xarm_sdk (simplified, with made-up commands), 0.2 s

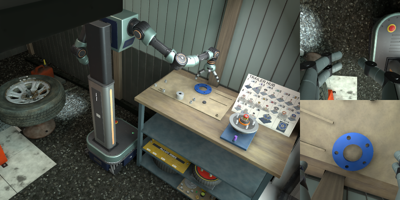R 438 -624 972, 0 1 -100, -44 90 1, 126, tips 0 -87 138, 12 86 139, -12 86 139. L 105 330 594, -2 12 -99, -8 -99 -12, 30, tips 0 24 145, 12 -23 147, -12 -23 147. Base. Camera -1176 -1218 2028, 64 45 -62, 61 -79 6
right.set_servo_cartesian([437.8, -624.2, 972.1, 179.6, 0.1, -153.8])
right.set_gripper_position(850)
right.move_thumb(0.0, -87.3, 138.3)
right.move_index(11.5, 85.6, 139.1)
right.move_middle(-11.5, 85.8, 139.3)
left.set_servo_cartesian([104.6, 330.1, 593.8, -173.1, 1.5, -4.6])
left.set_gripper_position(199)
left.move_thumb(0.0, 24.0, 145.4)
left.move_index(11.5, -22.7, 146.7)
left.move_middle(-11.5, -22.7, 146.7)
base.move(0.0, 0.0, 0.0)

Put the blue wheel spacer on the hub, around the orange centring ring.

right.set_servo_cartesian([450.9, -610.8, 923.6, 180.0, 0.1, -163.8])
right.move_thumb(0.0, -87.3, 138.4)
right.move_index(11.5, 86.4, 139.2)
right.move_middle(-11.5, 86.1, 139.2)
left.set_servo_cartesian([104.4, 330.3, 593.8, -173.1, 1.5, -4.6])
left.set_gripper_position(200)
left.move_thumb(0.0, 24.3, 145.5)
left.move_index(11.5, -23.0, 146.8)
left.move_middle(-11.5, -23.0, 146.8)
base.move(-0.2, 0.0, 0.0)
